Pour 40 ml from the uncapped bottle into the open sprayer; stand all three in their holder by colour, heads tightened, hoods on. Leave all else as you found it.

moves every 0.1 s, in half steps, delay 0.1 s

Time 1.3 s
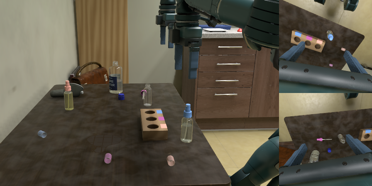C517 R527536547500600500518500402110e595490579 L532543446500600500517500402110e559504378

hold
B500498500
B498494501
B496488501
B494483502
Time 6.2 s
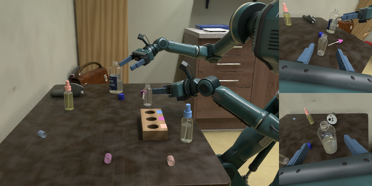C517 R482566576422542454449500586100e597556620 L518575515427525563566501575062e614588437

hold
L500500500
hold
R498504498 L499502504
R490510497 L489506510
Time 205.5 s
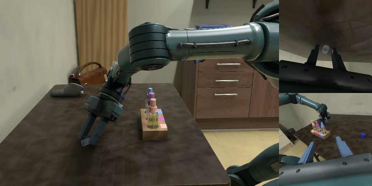C517 R548551537435526429426500567058e657521583 L461591435458577451576500435034e505518397

hold
L500500500500500500479
hold
hold
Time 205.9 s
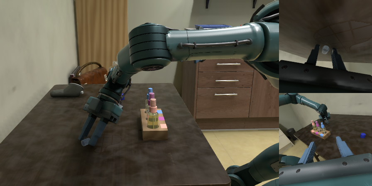C517 R548551537435526429426500567058e657521583 L461592435458577451576500435032e505518397

hold
hold
hold
L500500500500500500494
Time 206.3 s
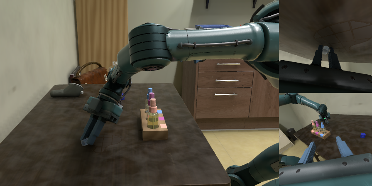C517 R548551537435526429426500567058e657521583 L461592435458577451576500435017e505518397

hold
hold
hold
hold
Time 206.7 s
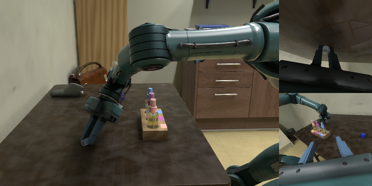C517 R548551537435526429426500567058e657521583 L461592435458577451576500435017e505518397

hold
hold
hold
hold
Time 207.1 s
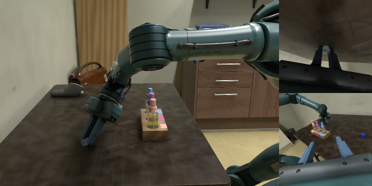C517 R548551537435526429426500567058e657521583 L461592435458577451576500435017e505518397

hold
hold
hold
hold
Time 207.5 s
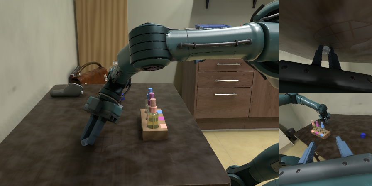C517 R548551537435526429426500567058e657521583 L461592435458577451576500435017e505518397

L500492500
L500480500500500498500
L507460505501500494500
L516442514504502485500
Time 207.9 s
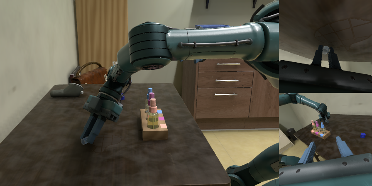C517 R548551537435526429426500567058e657521583 L461589435459577451576499435017e505516396

L530424528506506473500e502454498
L544418540508508458500e502456502
L558418554514512445500e501462510
L570422565519514437500e499472522
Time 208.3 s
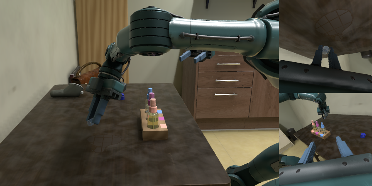C517 R548551537435526429426500567058e657520583 L468573441475587457571486431017e505507396

L579430573524518430500
L584440577530520427500e499482533
L588450580536520426500e498492531
L587456582540520429500
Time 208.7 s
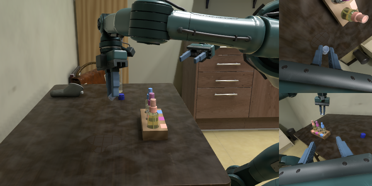C517 R548551537435526429426500567058e657521583 L482561454511595472553471420017e505504400

L587472582545518433500
L585482583549518436500
L578500576550514442500
L568512567547510451500
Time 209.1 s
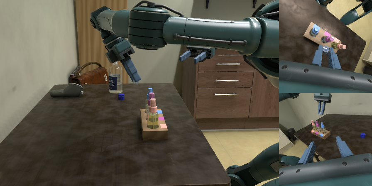C517 R548551537435526429426500567058e657520583 L500554471553585496527479406017e504510405

L550520549535506463500
L533518534525504476500
L517512518512502488500
hold
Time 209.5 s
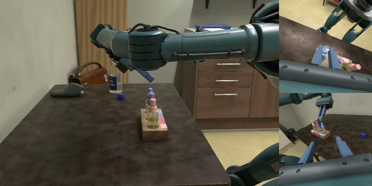C517 R548551537435526429426500567058e657520583 L511556482574566513519498402017e504521407

hold
L500500500500500500500
hold
hold
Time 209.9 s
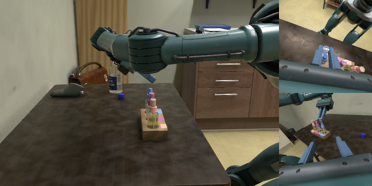C517 R548551537435526429426500567058e657520583 L512557483575564514518500402017e504522408

hold
hold
hold
hold
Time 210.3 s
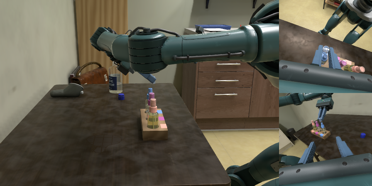C517 R548551537435526429426500567058e657520583 L512557483576564514518500402017e504522408

hold
hold
hold
hold
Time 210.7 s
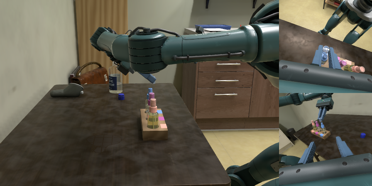C517 R548551537435526429426500567058e657520583 L512557483576564514518500402017e504522408

hold
hold
hold
hold
